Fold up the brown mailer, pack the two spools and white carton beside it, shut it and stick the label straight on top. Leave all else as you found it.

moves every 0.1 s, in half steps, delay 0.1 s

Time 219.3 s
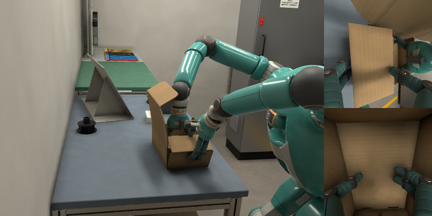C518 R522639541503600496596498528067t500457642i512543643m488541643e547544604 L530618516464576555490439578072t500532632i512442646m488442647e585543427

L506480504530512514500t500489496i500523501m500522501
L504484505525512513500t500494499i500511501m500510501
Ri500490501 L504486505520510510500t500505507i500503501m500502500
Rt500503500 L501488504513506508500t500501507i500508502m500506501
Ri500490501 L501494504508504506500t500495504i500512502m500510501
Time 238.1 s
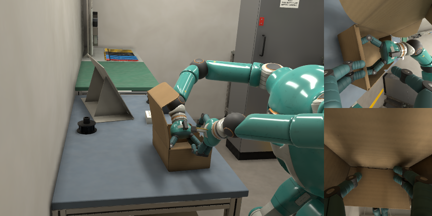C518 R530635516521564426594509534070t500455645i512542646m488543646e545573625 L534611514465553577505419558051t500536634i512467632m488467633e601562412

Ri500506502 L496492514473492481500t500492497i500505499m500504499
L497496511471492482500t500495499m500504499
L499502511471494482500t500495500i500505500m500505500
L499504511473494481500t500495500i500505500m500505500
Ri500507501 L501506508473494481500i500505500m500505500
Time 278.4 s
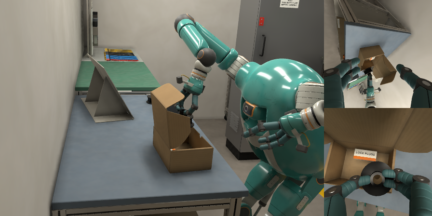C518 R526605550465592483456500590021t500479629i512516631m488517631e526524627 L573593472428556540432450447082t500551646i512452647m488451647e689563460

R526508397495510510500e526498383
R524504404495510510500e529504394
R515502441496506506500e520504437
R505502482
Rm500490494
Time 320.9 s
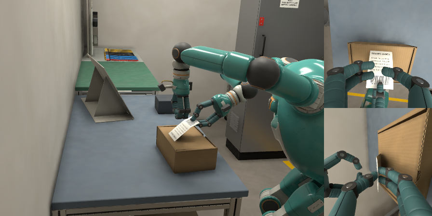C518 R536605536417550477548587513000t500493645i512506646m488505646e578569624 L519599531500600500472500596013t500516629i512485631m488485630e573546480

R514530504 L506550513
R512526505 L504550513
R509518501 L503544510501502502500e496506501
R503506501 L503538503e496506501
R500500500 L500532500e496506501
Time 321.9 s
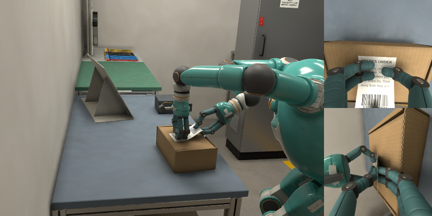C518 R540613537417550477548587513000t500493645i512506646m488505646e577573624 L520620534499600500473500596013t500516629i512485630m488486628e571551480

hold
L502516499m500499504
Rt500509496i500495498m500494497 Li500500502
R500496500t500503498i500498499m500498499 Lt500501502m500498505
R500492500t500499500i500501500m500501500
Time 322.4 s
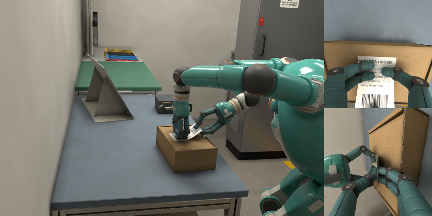C518 R540613537417550477548587513000t500493645i512506646m488506646e577573624 L520620534499600500473500596012t500515629i512485630m488486629e571551480

R500490500t500498500i500502500m500502500
R500490500t500496500i500503500m500503500 Lm500497505
R503492501t500495500i500503499m500503499
R509496501t500491500i500508499m500509498 Lm500497506
R521500506i500508499m500509498 Lm500496506
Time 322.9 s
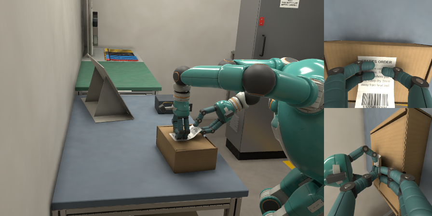C518 R540611537417550477548587513006t500489645i512512647m488512648e577572624 L520620534499600500473500596012t500516629i512486630m488487629e571551480

R534500508i500507500m500507498 Li500499502
R539500511i500503499m500504498e500492500 Lt500501502m500495505
R541500510t500499501
R529500505i500498499m500499498 Lm500494505
R518500503i500497499m500498499 Lt500502502
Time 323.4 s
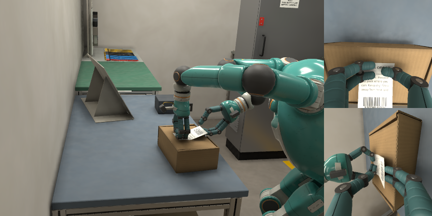C518 R546611539416549477548587513023t500482645i512523647m488522646e577571625 L521620535499600500473500596011t500515629i512487630m488487631e571551480

Ri500497500m500497500 Li500497502m500493504
Ri500497500m500497501
hold
L499518496499500498500t500503502m500493504
R496502499 Lm500492504
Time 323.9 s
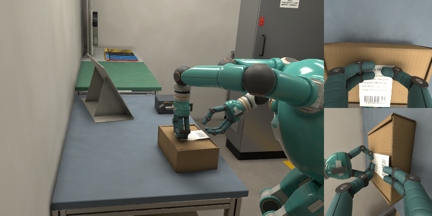C518 R549611540417550477548587513021t500481646i512519646m488519646e577571625 L520620535499600500473500596011t500515629i512486630m488487631e571551480

R494504500
Li500497503
Lt500504503i500496503
hold
Lm500492504
R500504500 L498512494
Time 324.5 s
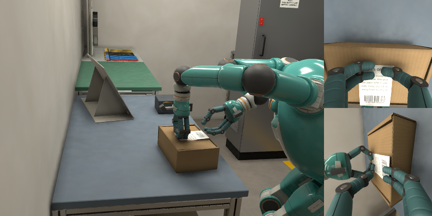C518 R549612540417550477548587513020t500481646i512518646m488518646e577571625 L520620535499600500473500596011t500515629i512486630m488486630e571551480

R505510503 L498500494t500505503
R507516502 L499486496m500492504
R504520501e500498500 L499472498m500495503
R500516500e501488497 L500470500t500499499i500501499m500502499
R494508500e501482497 L500482500t500497498i500503498m500506497
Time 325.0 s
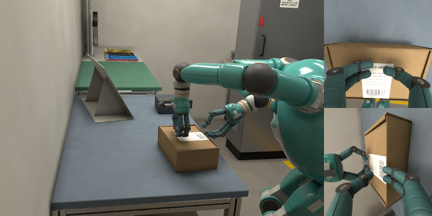C518 R549615540417550477548587513020t500481646i512518646m488518646e577572625 L520617534500600500473500596021t500519632i512483633m488478634e571551480

R489504497e501486497
R484502497m500502501 Lm500504498
R489502497
hold
Rm500503502 Lm500501499
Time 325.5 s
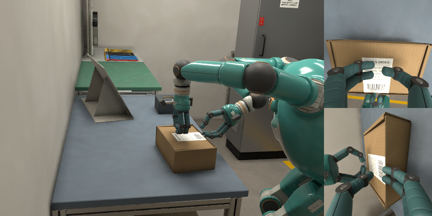C518 R547616540417550477548587513018t500481646i512518646m488516646e578569624 L520614534500600500473500596014t500516630i512485631m488484631e571550480

hold
Rm500504502
R498502501497500497500 L502500479
R501500502489500491500 L502500441
R504500499481500485500m500505501 L504504415
R503502495476498485500m500505501 L506512412
R501504496479498486500 L506518433
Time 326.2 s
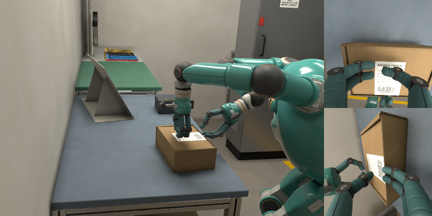C518 R548615540420553472554584506019t500481646i512518646m488518647e577571628 L521615523500600500473500596014t500516630i512485631m488485631e577551474

R499504496484498488500 L502524468
R495502497489500493500m500499500 L499526492
R491500499m500497499 L500526500
R491500497 L500518500
R486500496m500496499
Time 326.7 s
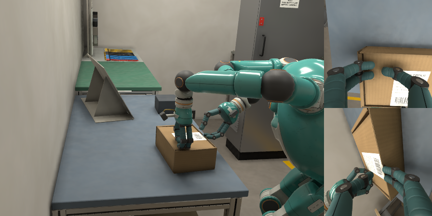C518 R547616539425556465561579496021t500481646i512518646m488521648e576575632 L521620515499600500473500596013t500516629i512485630m488485630e581553470

R486500496m500495499
Rm500494499 Lm500500501
R491500497m500493499
Rm500492499 Li500499502
hold
R492500496m500491498 Lt500501502
R497500499495502504500m500491498
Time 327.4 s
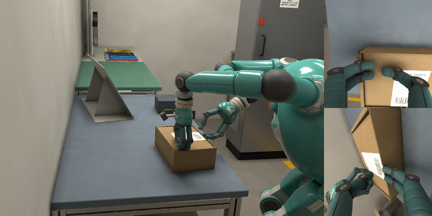C518 R547616539425556464561579497021t500481646i512518646m488521647e576575633 L521620515499600500473500596012t500515629i512486630m488486630e581553470

R503500501487502506500m500490498
R503500503478504509500m500490498 Li500498503m500500502
R502502506473506509500e499528517
R502502506473506507500m500502500e499516515 Lt500501503m500499502
R499500503479504507500m500506501e499500509 Li500498503e499496503
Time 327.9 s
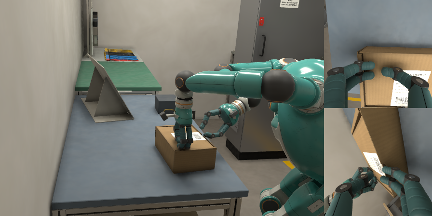C518 R547616539422547459557581483016t500481646i512518646m488512645e576580636 L521620514499600500473500596012t500515629i512486630m488486630e581553470

R493500498
R489500497498500501500
R491502497 Lt500502502i500498503
R493502498
R493502498
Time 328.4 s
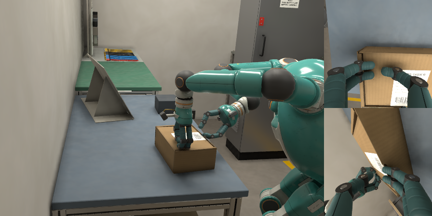C518 R546615539420541457554580475019t500481646i512517646m488517646e576580637 L521620515499600500473500596012t500515630i512486631m488486631e581552470

Ri500501501 Lt500503502
Li500497503
Lm500499501
R493500498i500501502
R493498498503500501500
R493498498505500503500
R492498496505500503500 Lt500503502
R492498496505500503500 Li500496503
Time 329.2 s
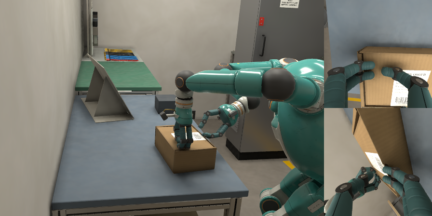C518 R546615539420542458554581477019t500481646i512519647m488517646e576579636 L521620514499600500473500596012t500515629i512486631m488486631e581552470

R491496497
R490496495503500503500 Lm500498501
R490496495505500503500i500498500
R492496494505500503500 Lt500503502
R492496494503500503500i500496499 Li500496503
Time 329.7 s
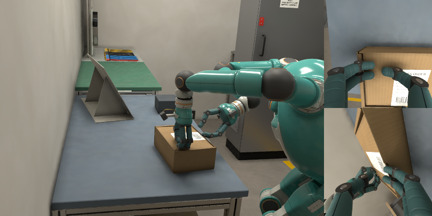C518 R546614539419543459554582480021t500481646i512521648m488517646e576577635 L521620515499600500473500596012t500515629i512486630m488486631e581552470

R492496494i500495499
R492498496501500502500i500494499 Lt500503502
R492498496i500493499 Li500496503
Ri500493498 Lt500504502
Ri500492498
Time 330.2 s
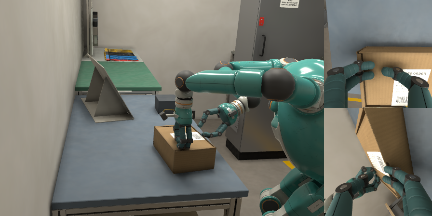C518 R545614539419543460553583482021t500481646i512521648m488517646e576577634 L521620514499600500473500596013t500516629i512485630m488485631e581552470

Ri500492498
R497498499i500497499
R501498502i500502500 Lm500498501
Ri500503501 Lt500503503
R498498501i500503501
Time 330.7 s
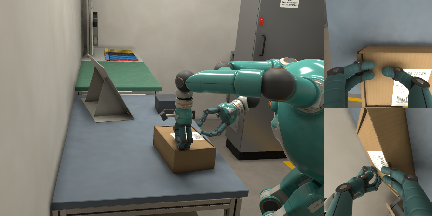C518 R545613539419542460552583481018t500481646i512515646m488517646e576576634 L521620514499600500473500596013t500516629i512485630m488486630e581552470

R497498499
R499498498 Li500496504
Lt500503503
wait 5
R500500500
hold
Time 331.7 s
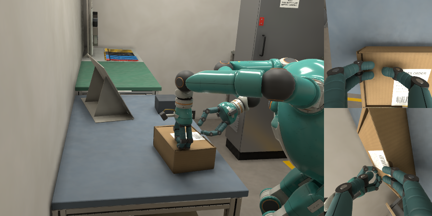C518 R545613539419542460552583481019t500481646i512517647m488517646e576576634 L521620515499600500473500596013t500516629i512485630m488485631e581552470

hold
R498494501509494482500
R498488501516488465500e498456520 Li500496504
R496484499518484458500 Lm500499501
R492488496520484458500
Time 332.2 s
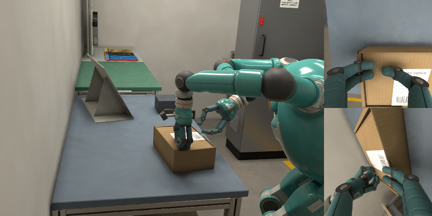C518 R545612539427554459563577489019t500481646i512518647m488518646e575571636 L521620515499600500473500596013t500516629i512485630m488485631e581552470

R487492494520484458500
R483498493518484457500
R482502491518484457500
R484500490517484461500
R494500494509488476500
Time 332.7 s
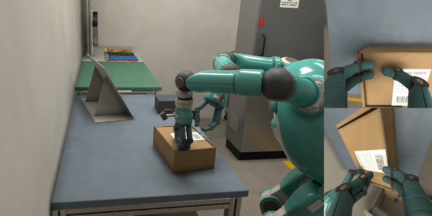C518 R543611537461584462588546512019t500481646i512518647m488518646e576565633 L521620515499600500473500596013t500516629i512485630m488485631e581552470

hold
Lt500502503
Lm500500501
Rt500495500i500505500m500505500 Li500496504
R497502499t500487500i500513500m500513500
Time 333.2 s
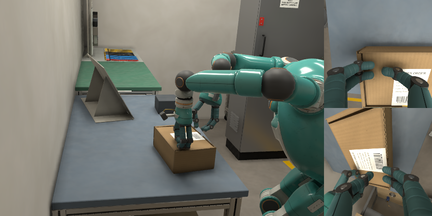C518 R542611537472589464591536519019t500481646i512518647m488518646e577565630 L521620515499600500473500596013t500516630i512485631m488485631e581552470

Rt500479500i500521500m500521500
Rt500475499i500526499m500526500
Rt500473499i500528499m500528500
Rt500473500i500528500m500528500
Rt500472500i500528500m500528500 Lt500503502
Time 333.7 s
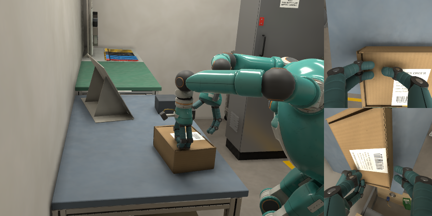C518 R542611537472589464591536519081t500451646i512548647m488548647e577565630 L521620515499600500473500596013t500516630i512485631m488485631e581552470

Rt500479500i500517501m500517501
Ri500512499m500512499 Lm500501500
R498502501t500495499m500505499
R496514499
R493528498i500502500
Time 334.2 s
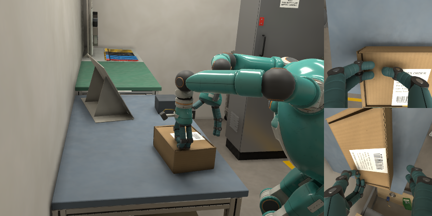C518 R542611537472589464591536519126t500426646i512573647m488573647e577565630 L521620514499600500473500596013t500516630i512485631m488485631e581552470

R491536497
R491538497
R491538497
R491536499 Lt500502502
R493524498
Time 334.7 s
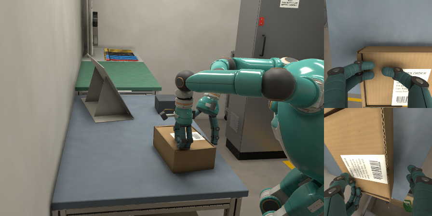C518 R540621536472589464591536519126t500425645i512574647m488574647e576570629 L521620514499600500473500596013t500516630i512485631m488486631e581552470

R497510499 Lm500500499
Lt500502501
hold
R498502501
R498508501 Li500495504m500500501
R498516501
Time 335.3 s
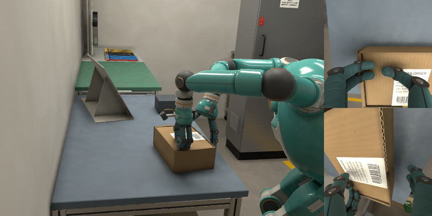C518 R540623536472589464591536519126t500425645i512574647m488574647e576572629 L521620514499600500473500596013t500516629i512486630m488486630e581552470

R499520498
R499518498
R497512499
Rt500502501
R493508498t500503502
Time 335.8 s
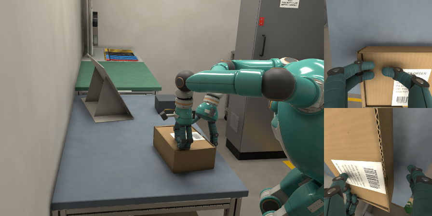C518 R540626536471588463591537518126t500423644i512574647m488574647e576573629 L521620514499600500473500596013t500516629i512486630m488486631e581552470

R489508497 Lt500501501
R486506496t500504502 Lm500499500
R486506496t500505502
R486506496t500505502
R486508496t500505502
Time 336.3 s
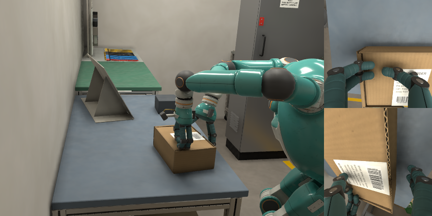C518 R538626535471588463591538518126t500423645i512574647m488574647e577574628 L521620514499600500473500596013t500516629i512485630m488485630e581552470

R484508497t500505502
R487508498
R489508499503500495500t500505502
hold
Li500494504
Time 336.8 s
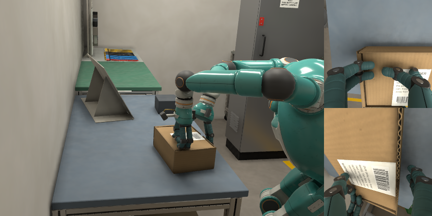C518 R535626534470588463591538519126t500425645i512574647m488574647e577574627 L521620515499600500473500596013t500516629i512485630m488485630e581552470

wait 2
R498512501 Lt500500502m500500501
R498514501504500492500
R499516503505498488500 Li500495505
R497516503504498486500
R494516502505500488500 Lt500501501m500501500
R489516499505500490500t500506503
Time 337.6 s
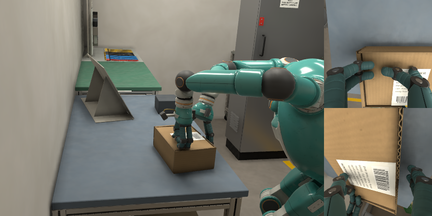C518 R536626535473589463591536520126t500423645i512574647m488574647e577574626 L521620515499600500473500596013t500515630i512485631m488485631e581552470

R485516499t500507503 Lt500502501
R485516499
R487514500503500491500t500508504
R489514499t500508504
R487516498505500488500
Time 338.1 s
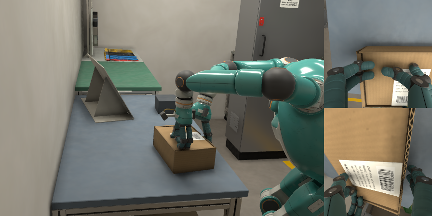C518 R534626534474590464591535520126t500423645i512574647m488574647e578574624 L521620515499600500473500596013t500515630i512485631m488486631e581552470

R485516499t500507503
hold
R492520501t500506502 Li500496504
hold
Rt500504501
Lt500501501
R495508504
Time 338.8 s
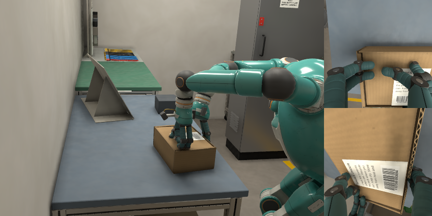C518 R533625534475590464592534521126t500427646i512574647m488574647e578573622 L521620515498600500473500596013t500516630i512485631m488486631e581552470

R497492509
R502476520502500493500t500503502 Lt500501501m500499500
R510464532501502497500t500501501 Lt500501501
R520450550505502503500t500497499 L501504497t500501501
R528442569510502505500t500496498 L502488499t500501500
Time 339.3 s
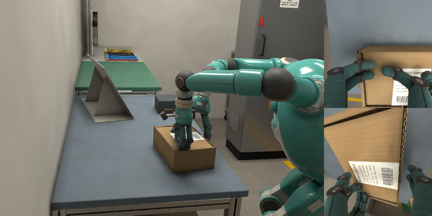C518 R534620538476591465592532521126t500429648i512574647m488574646e577570627 L521620515499600500473500596013t500516629i512485631m488485631e581552470

R519442584511500507500 L499474509499498498500i500495503
R501448594513500506500 L497464524t500499500i500499500
R485454597513502506500 L494474542500498500500t500499500i500503497
R474460596513502508500 L493488551500496500500
R468468596513500508500 L492498555m500501500
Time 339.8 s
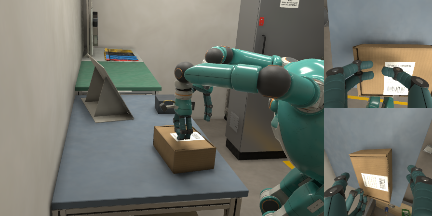C518 R535604563468592475590537523126t500425646i512574647m488574646e576560647 L520613521500600500472500596015t500516630i512483633m488485631e579550472

R464472598513500508500 L492500555502498499500i500502499
R460476597513500508500 L497510549502496499500i500501499
R459478595513500508500 L502522539
R472486564508502506500 L502530525
R489496525 L501530508
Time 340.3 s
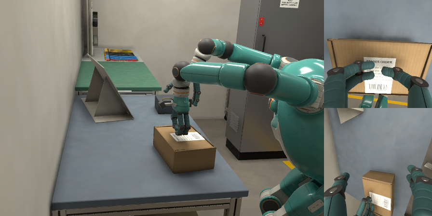C518 R524597590460591486586542528126t500425646i512574647m488574646e579555663 L520616534500600500469500595013t500516630i512485631m488486631e572550479

L502528499
L504526499
L516518505
L533516511e507494496
L542514512i500499502m500499501
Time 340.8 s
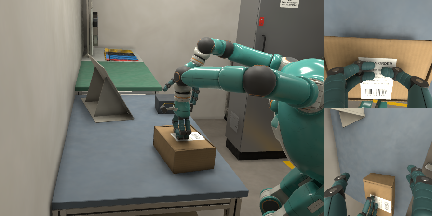C518 R524597591460591487586542528126t500425646i512574647m488574646e580554665 L522620535499600500469499595010t500514628i512487629m488487629e571552479

L545514511t500502502m500498502
L546512513i500498503m500497502
L544512513t500503502i500497503
L544512513t500503503
L544512513t500506503i500494504m500494503
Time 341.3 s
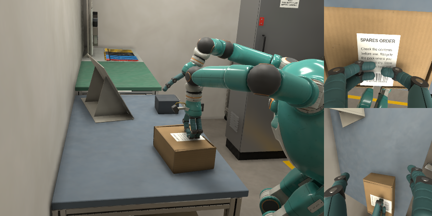C518 R524597591460591487586542528126t500425646i512574647m488574646e580555665 L532621538499600500469500595011t500515628i512487629m488486630e574550477

L530512507t500515503i500483503m500484502
L511512501t500519504i500480503m500481502
L494512494t500519503i500479502m500482501
L484512490t500516503i500484502m500486501
L477514488i500488502
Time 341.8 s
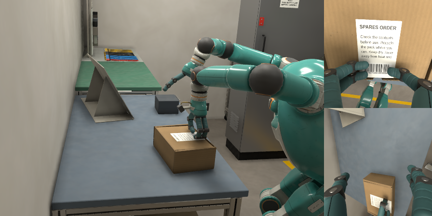C518 R524597591460591487586542528126t500425646i512574647m488574646e580555665 L536620540499600500470500595041t500529629i512472630m488470630e575550476

L475514489t500505503i500501500m500501499
L468514485t500491500i500512498m500512497
L461516483t500482497i500519495m500519495
L456514480t500482496i500516495m500516495
L456512480t500488495i500510497m500511497
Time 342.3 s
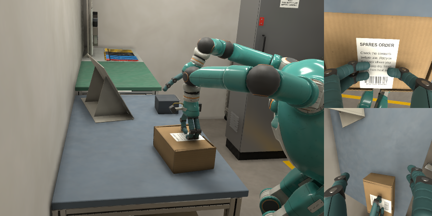C518 R524597591460591487586542528126t500425646i512574647m488574646e580555665 L529621538500600501470499595033t500526628i512477628m488476628e573551477

L458508482t500496499i500501501m500502501
L461508483t500503503i500495504m500497503
L471508488t500506504i500492505m500493504
Lt500508504i500491505m500492504
Lt500508503
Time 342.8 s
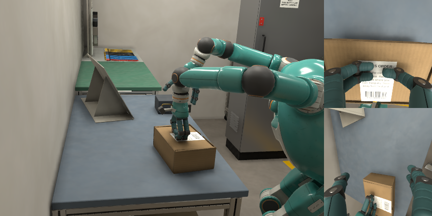C518 R524597591460591487586542528126t500425646i512574647m488574646e580555665 L519621534500600501469499595017t500517625i512483626m488483627e570552480

Lt500507503i500493504m500494503
L499510496t500506503i500493504m500494503
L499488496t500505503e503490501
L499460496t500505504m500495503e505480503
L501430491t500508508i500490508m500491508
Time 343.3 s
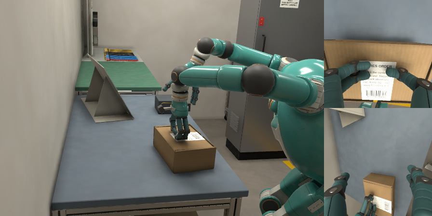C518 R524597591460591487586542528126t500425646i512574647m488574646e580555665 L519618534500600500469500595031t500525628i512477630m488476630e570552480

L509416482t500527518i500472517m500472517
L521428460t500543516i500458516m500458516
L532446435t500538510i500460509m500460509
L540460422
L542466420t500511498i500489499m500489499
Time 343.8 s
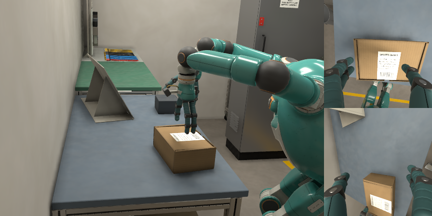C518 R524597591460591487586542528126t500425646i512574647m488574646e580555665 L524600523500600501469499595118t500568647i512432648m488432648e578547474

L542468420m500497499
L542468420497500499500
L542468420
L540470422
L527480447
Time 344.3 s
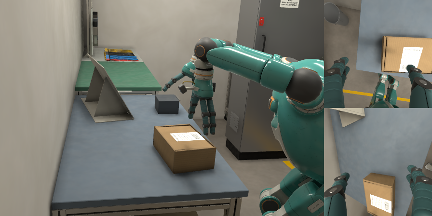C518 R524597591460591487586542528126t500425646i512574647m488574646e580555665 L535592500500600500470500595126t500575646i512426647m488426647e595550461

L510492480
hold
hold
L500502500500498500500
hold
